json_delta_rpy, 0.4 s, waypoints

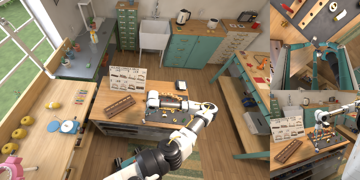R 405 -341 121, -1 0 -100, -97 25 1, 36, tips 0 -25 199, 20 12 199, -21 12 199. Base. Camera 52 -26 1174, 51 -23 -83, -40 -91 0

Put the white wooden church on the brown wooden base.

{"arm": {"position": {"x": 0.1, "y": 0.4, "z": -13.0}, "rotation": {"roll": -0.3, "pitch": -0.4, "yaw": 2.5}, "grip": 0.24, "thumb": {"thumb_x": 0.0, "thumb_y": -2.6, "thumb_z": 1.1}, "index": {"index_x": 2.9, "index_y": 1.9, "index_z": 1.0}, "middle": {"middle_x": -2.9, "middle_y": 2.0, "middle_z": 1.1}}, "base": {"forward": 0.0, "left": 0.1, "turn_left": 0.0}}
